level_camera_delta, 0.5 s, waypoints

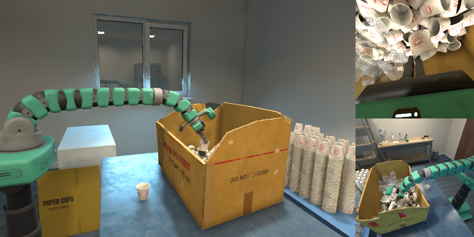R 162 347 1232, 53 85 3, -11 3 99, 6. Camera 544, 0 17 98, 100 -1 0

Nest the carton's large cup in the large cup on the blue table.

R397344428507478512501
